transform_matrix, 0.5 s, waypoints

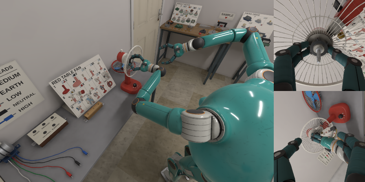R 581 -23 326, 62 59 -51, -70 13 -70, 89, tips 0 -54 146, 12 53 147, -12 52 147. L 692 165 273, 88 47 1, -38 71 -59, 44, tips 0 29 145, 12 -33 147, -12 -32 147. Base. Camera -34 554 796, 60 -36 -71, -50 -87 2
right matrix: 0.354 -0.698 0.622 0.581 -0.794 0.127 0.594 -0.023 -0.494 -0.705 -0.509 0.326; gripper: 0.089; thumb: 0.000 -0.054 0.146; index: 0.012 0.053 0.147; middle: -0.012 0.052 0.147
left matrix: 0.286 -0.378 0.880 0.692 -0.521 0.709 0.474 0.165 -0.804 -0.595 0.006 0.273; gripper: 0.044; thumb: 0.000 0.029 0.145; index: 0.012 -0.033 0.147; middle: -0.012 -0.032 0.147
base: 0.000 0.000 0.000

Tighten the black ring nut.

right matrix: 0.354 -0.698 0.622 0.582 -0.794 0.127 0.594 -0.022 -0.494 -0.705 -0.510 0.326; middle: -0.012 0.053 0.147
left matrix: 0.279 -0.389 0.878 0.693 -0.516 0.710 0.479 0.166 -0.810 -0.587 -0.002 0.271; gripper: 0.064; thumb: 0.000 0.041 0.146; index: 0.012 -0.040 0.147; middle: -0.012 -0.042 0.147
